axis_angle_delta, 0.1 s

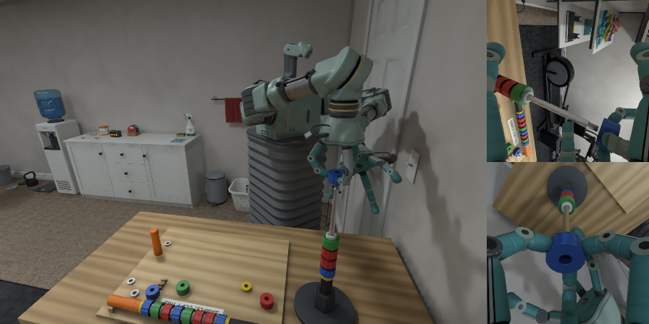R 611 -325 422, 0 1 -100, -87 49 1, 34, tips 0 -27 132, 20 13 132, -20 14 132. L 643 -249 372, 70 -50 -50, 64 15 75, 142, tips 0 82 147, 71 -41 147, -71 -41 147. Base. Camera 968 -763 671, -82 44 -35, 48 87 -4

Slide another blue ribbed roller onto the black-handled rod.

right position: 0.1 0.0 -1.6; rotation: -0.64 -0.62 0.45 0.1; gripper: 2.0; thumb: 0.0 0.5 -0.3; index: -0.7 -0.4 -0.3; middle: 0.8 -0.5 -0.5
left position: 0.1 0.0 0.0; middle: 0.0 0.0 0.0
base: 0.0 0.0 0.0
